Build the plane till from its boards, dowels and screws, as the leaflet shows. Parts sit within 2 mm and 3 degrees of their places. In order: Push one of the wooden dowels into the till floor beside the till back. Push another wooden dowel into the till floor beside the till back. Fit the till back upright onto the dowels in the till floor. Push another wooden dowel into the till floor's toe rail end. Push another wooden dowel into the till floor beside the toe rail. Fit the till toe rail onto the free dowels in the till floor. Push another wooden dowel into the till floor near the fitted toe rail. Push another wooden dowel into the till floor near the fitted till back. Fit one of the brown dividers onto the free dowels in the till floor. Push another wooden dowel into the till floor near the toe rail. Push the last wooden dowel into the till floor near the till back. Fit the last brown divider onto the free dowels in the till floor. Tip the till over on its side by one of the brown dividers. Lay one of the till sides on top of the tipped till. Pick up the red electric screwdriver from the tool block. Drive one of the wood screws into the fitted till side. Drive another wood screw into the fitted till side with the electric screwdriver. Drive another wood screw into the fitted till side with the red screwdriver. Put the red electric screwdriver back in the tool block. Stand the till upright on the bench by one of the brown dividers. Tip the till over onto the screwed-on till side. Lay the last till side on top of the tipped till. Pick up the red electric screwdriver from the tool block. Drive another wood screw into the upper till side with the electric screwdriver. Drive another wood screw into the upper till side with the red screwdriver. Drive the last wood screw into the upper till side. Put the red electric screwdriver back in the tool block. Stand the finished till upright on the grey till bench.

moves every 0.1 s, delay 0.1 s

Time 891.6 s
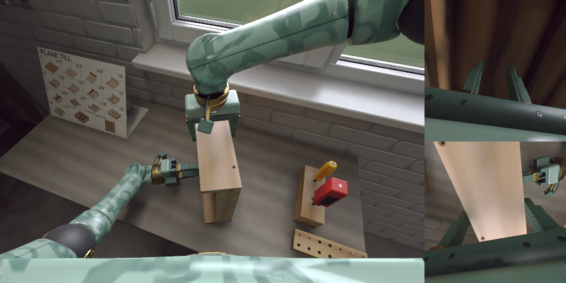C555 R501603328504600501401504489090e564519310 L493650327599497512497400500038e430608262 E500555

R499501499
R500502499
hold
hold
R500500499
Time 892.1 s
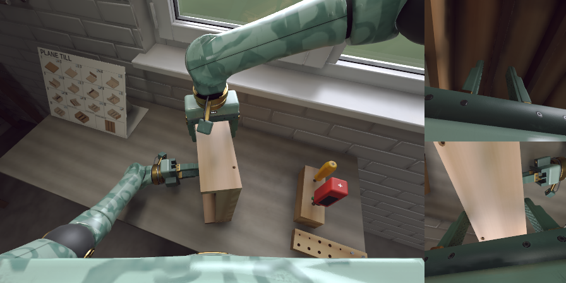C555 R501603328505600501401505488090e564519311 L493650327599497512497400500038e430608262 E500555

R500501500500500501516
R500500500
R500499500500500500500
R500495500
R500491500
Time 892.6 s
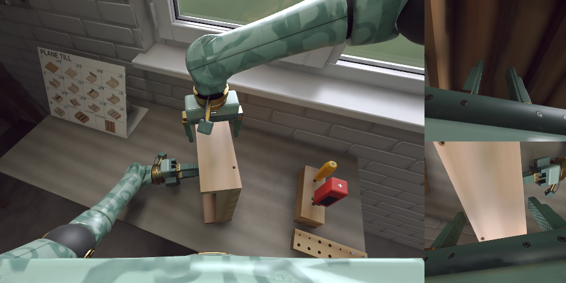C555 R501603328504600501401504488106e564519311 L493649327599497512497400500038e430608262 E500555

R500483499
R500477499
R500477500
R500481500
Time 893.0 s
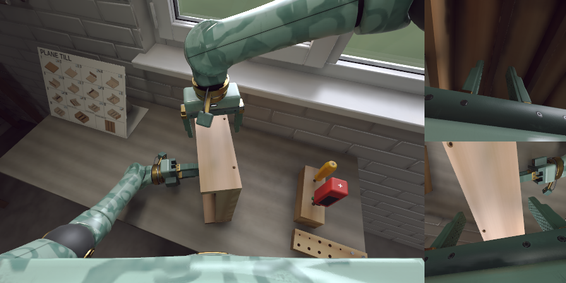C555 R501596328504600502401504488106e565514309 L493650327599497512497400500038e430608262 E500555

R500489500
hold
hold
hold
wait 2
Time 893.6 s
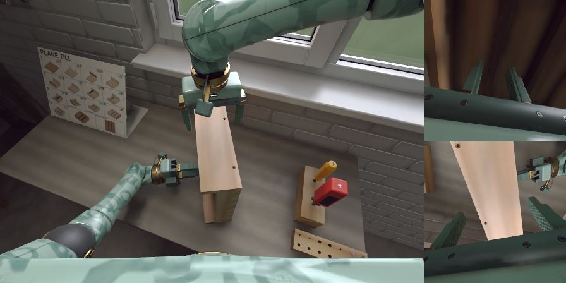C555 R501592328504600501401504488106e565512309 L493650327599497512497400500038e430608262 E500555

R501500499
hold
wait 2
B500503500
B499511501
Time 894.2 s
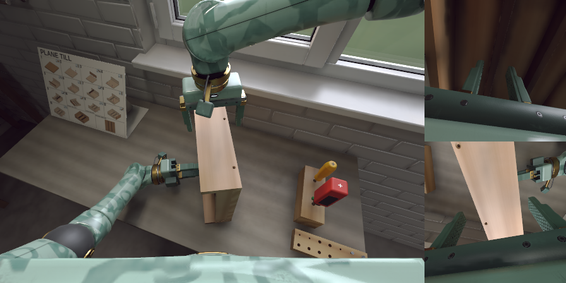C555 R501592328504600501401504488106e565512309 L493650327599497512497400500038e430608262 E500555

B498523501
B497534502
B496540502
B496542502
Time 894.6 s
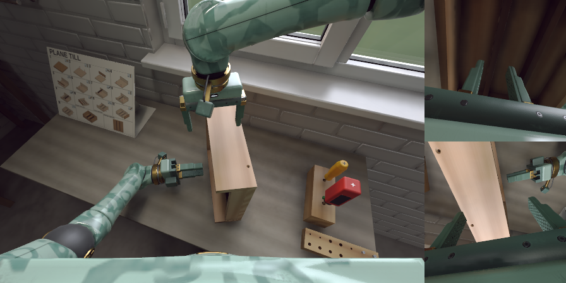C555 R501592328504600501401504488106e567512309 L493650327599497512497400500038e432608263 E500555

B496540502
B497533502
B498523501
B499511500
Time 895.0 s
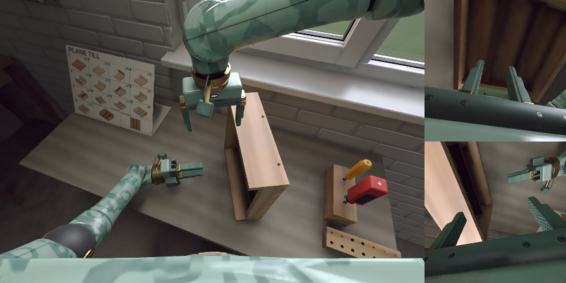C555 R501592328505600501401505488106e567512309 L493650327599497512497400500038e432608263 E500555

R503500500
hold
hold
hold
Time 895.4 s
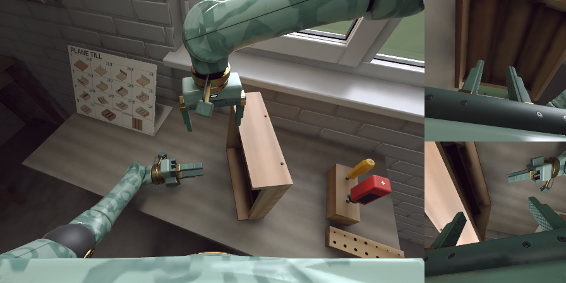C555 R501592328504600501401504488106e564512309 L493649327599498512498400500038e430608262 E500555

R509497497500501500500
R524495494500503500500
R542493490500505501500
R554493487500506501460
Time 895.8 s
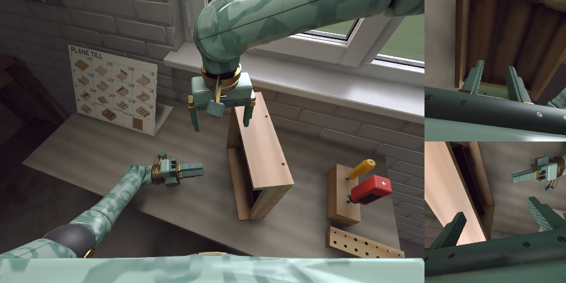C555 R508591326504600501400504491106e570511308 L493650327599497512497400500038e430608262 E500555

R561494485500507501500
R564496485500508501500
R564500485500507501500
R564504484499507501500
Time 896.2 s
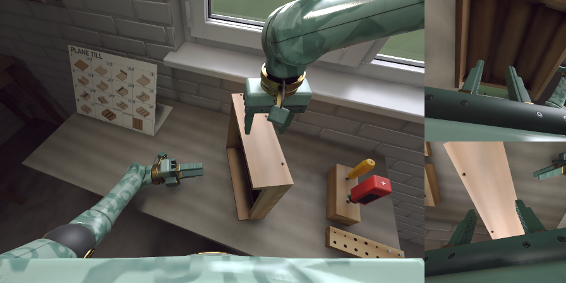C555 R533589321502600502400502502066e594508300 L493650327599497512497400500038e430608262 E500555

R562507484499507501500
R561510485500507500500
R562513485500507500500e550530453
R561516485499507500500e547541449
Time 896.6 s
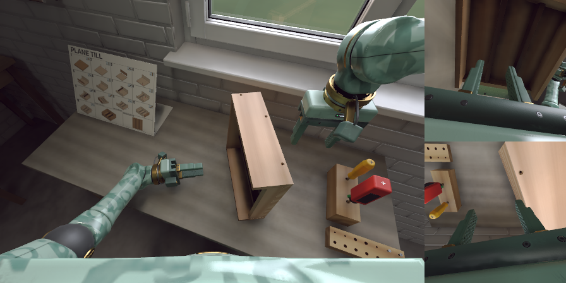C555 R563593314500600502401500513066e624517278 L493650327599497512497400500038e430608262 E500555

R562520485499508500500e540543445
R562523485500508500500e530534442
R561526485500507500500e522530443
R559527486499506500500
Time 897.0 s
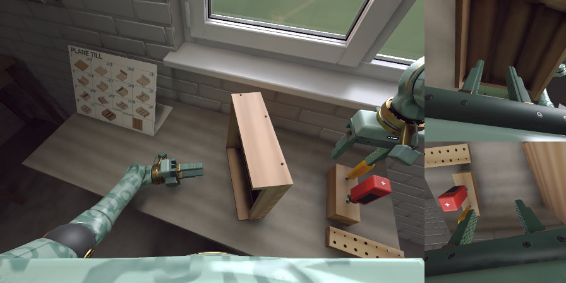C555 R586601309499600502403498522066e635529260 L493650327599497512497400500038e430608263 E500555

R556528487499506500500
R550527488500506500500
R539523490500505500500
R526515493500503500500
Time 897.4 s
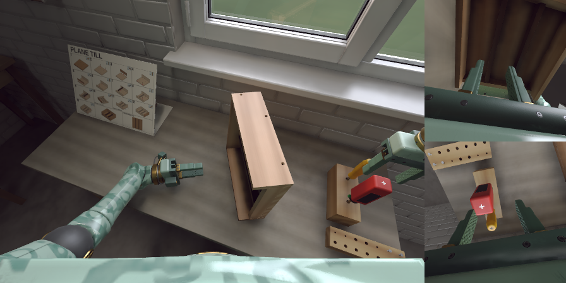C555 R608612304497600501405497531066e640538241 L493649327599498512498400500038e430608262 E500555

R513507497
hold
R501500500
hold
R500500500
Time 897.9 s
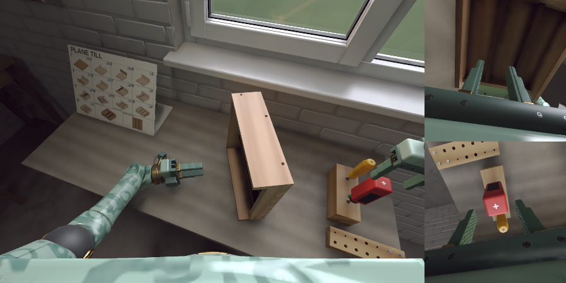C555 R613615303497600501405497532066e640540237 L493649327599497512497400500038e430608262 E500555

R500503500500500499500
R500506501
R500512501499501499500
R499519501499501499500
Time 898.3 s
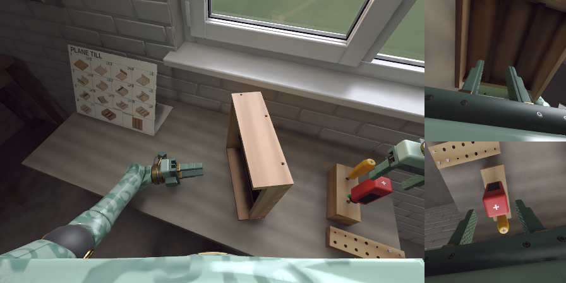C555 R613617303498600501405498532066e640540238 L493649327599497512497400500038e430608262 E500555

R500525501
R500529501
R500530500
R499529500
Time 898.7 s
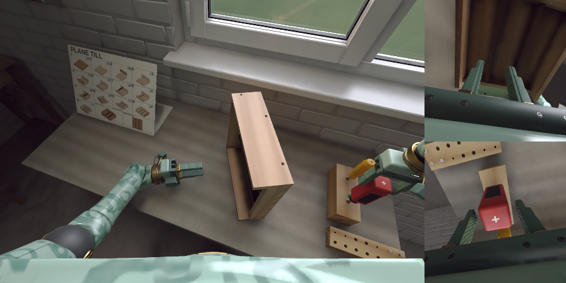C555 R613628303499600500406499533066e640539244 L493649327599497512497400500038e430608262 E500555

R499524500
R499519499e497506507
R500512499
R501507499
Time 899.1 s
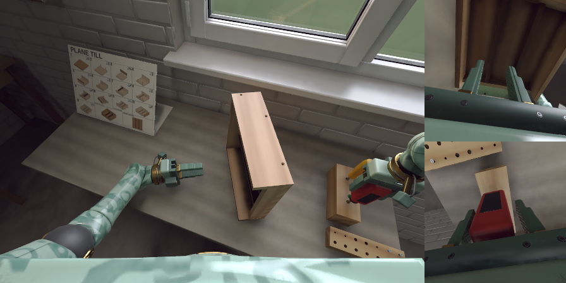C555 R612639303499600500405499533066e638541250 L493649327599497512497400500038e430608262 E500555

R500503501
hold
hold
R500499500501500499460
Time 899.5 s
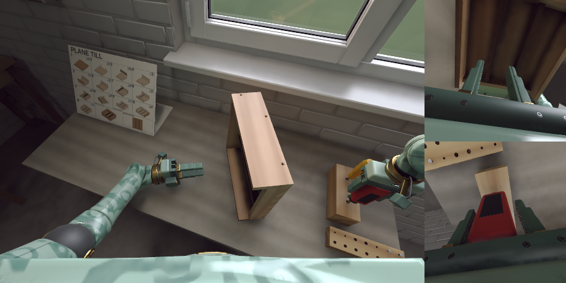C555 R612640304499600500405499533066e638542250 L493649327599497512497400500038e430608262 E500555

R500499500500500499460
R499499499500500500460
R500499499500500500490
R500499499500500500490
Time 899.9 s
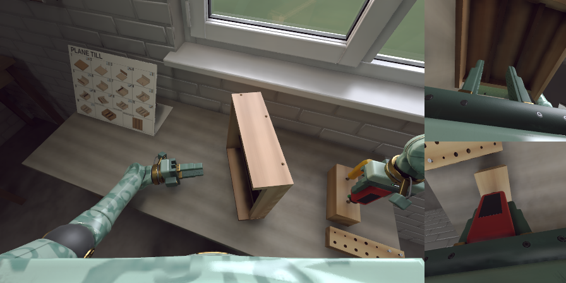C555 R612640304499600501405499533042e638542250 L493650327599497512497400500038e430608262 E500555

R500499499500500500490
hold
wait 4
R500496500
R500491499
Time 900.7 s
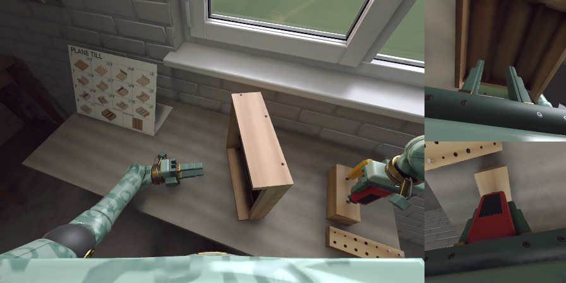C555 R612640304499600501405499533042e638542250 L493650327599497512497400500038e430608262 E500555

R500482499499500500500
R500476499
R500469499
R500463498
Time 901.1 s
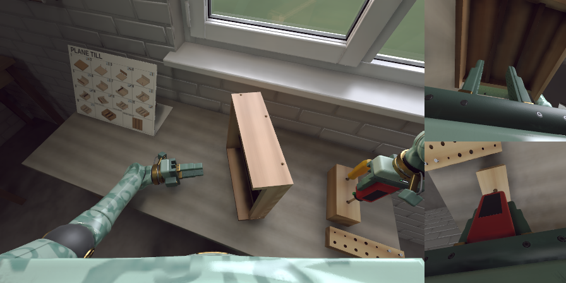C555 R612632303499600500405499533042e639540247 L493650327599497512497400500038e430608262 E500555

R503464494
R508472487
R515482477
R522491468500500499500
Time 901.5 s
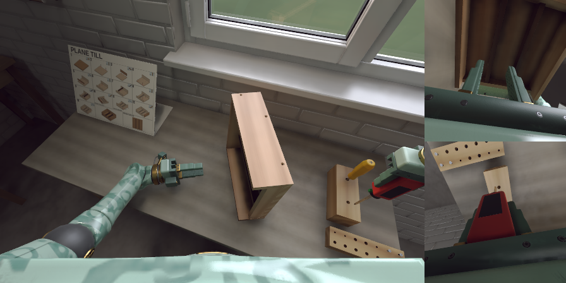C555 R615619300499600500406499533042e640539237 L493650327599497512497400500038e430608262 E500555

R527499459
R529505454
R529511454499500499500e490503452
R527514458
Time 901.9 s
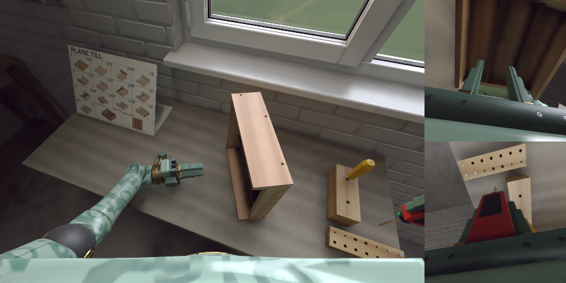C555 R628620280500600500405500533042e637539212 L493649327599497512497400500038e430608263 E500555

R521513467
R513509479
R506504490
hold
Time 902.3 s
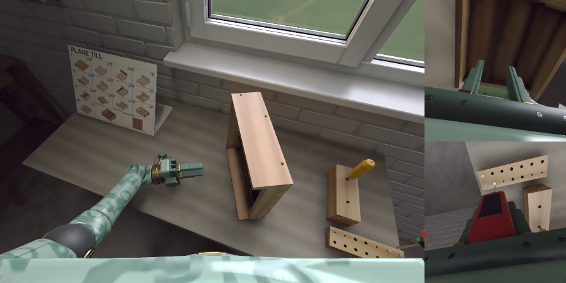C555 R634625270501600499405501533042e634540204 L493649327599497512497400500038e430608263 E500555

hold
hold
R499502499
R499505499501500500500
R498508499
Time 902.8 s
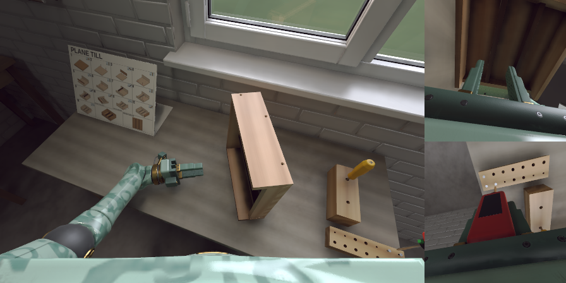C555 R635626270501600499405501533042e634540204 L493650327599497512497400500038e430608262 E500555

R498509499
R499508499
R499505499e500504499
hold
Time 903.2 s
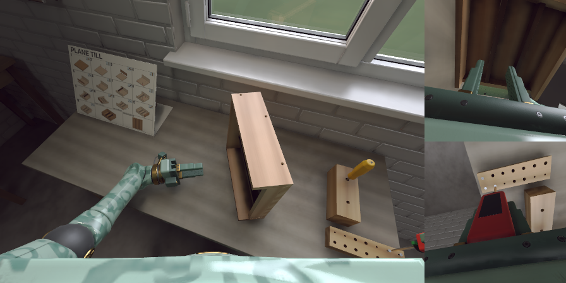C555 R634630269501600500405501533042e634540205 L493650327599498512497400500038e430608262 E500555

hold
R500498500
hold
R500499500
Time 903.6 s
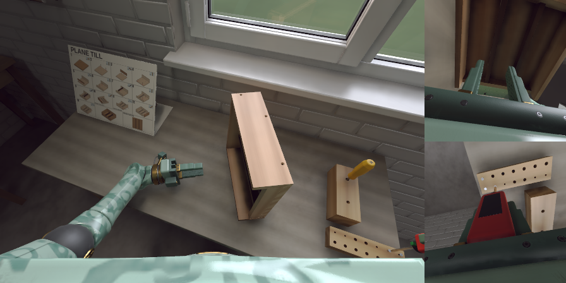C555 R634630269501600500405501533042e634541205 L493649327599497512497400500038e430608262 E500555

R500500500501499499500
R500502500
R499504500500500500500
R500504500
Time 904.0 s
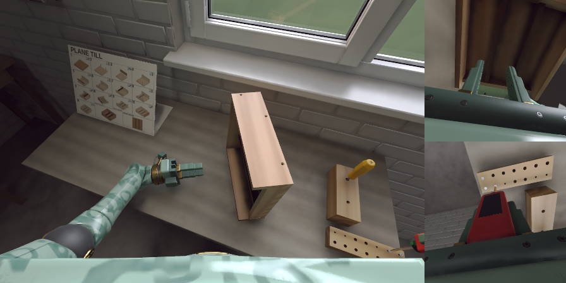C555 R634631269502600501405501532042e634541205 L493649327599497512497400500038e430608262 E500555

R500504499
R500502499
hold
hold
